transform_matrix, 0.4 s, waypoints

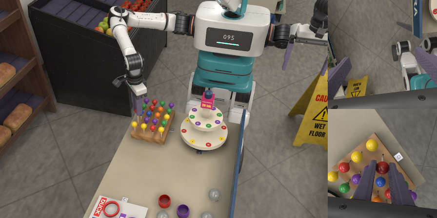R 463 -340 98, 0 0 -100, -73 -68 0, 25. L 340 300 353, 0 0 -100, 0 -100 0, 128. Base. Camera 1386 25 1027, -71 -19 -68, -25 97 0
right matrix: 0.682 -0.731 0.002 0.463 -0.731 -0.682 0.002 -0.340 0.000 -0.003 -1.000 0.098; gripper: 0.025
left matrix: 1.000 0.001 0.000 0.340 0.001 -1.000 -0.001 0.300 0.000 0.001 -1.000 0.353; gripper: 0.128
base: 0.000 0.000 0.000

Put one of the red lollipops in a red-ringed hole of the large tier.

right matrix: 0.619 -0.785 -0.015 0.459 -0.785 -0.619 -0.011 -0.293 -0.001 0.019 -1.000 0.160; gripper: 0.021
